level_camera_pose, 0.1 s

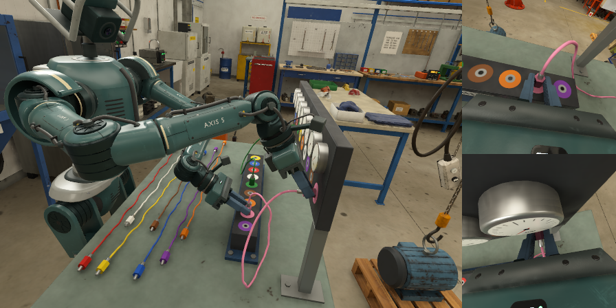R 189 304 494, 58 81 -8, -14 0 -99, 19. L 77 471 640, 85 50 -14, -15 -1 -99, 19. Base. Camera 562, 3 42 91, 100 -7 0
R547576373558581492486500401019 L519618410585550486485499401019 B500500500

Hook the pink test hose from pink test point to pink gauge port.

R547576374557581492486501401032 L519618410585550486485499401032
